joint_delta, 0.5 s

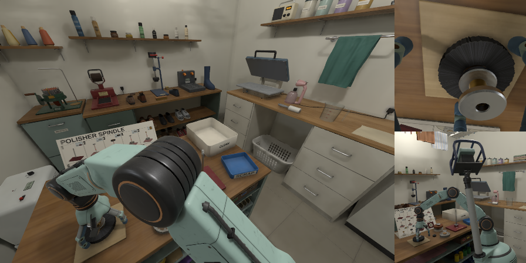R joints -37 32 81 -8 58 -25, 440 341 44, 0 0 -100, 41 91 0, 123, tips 0 -69 147, 60 35 147, -60 35 147. Torso joints 162. Base. Camera 56 163 613, 72 -44 -54, -52 -85 0

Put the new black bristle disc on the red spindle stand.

R503504514499482500490t500507500i496499500m503498500 B500500500
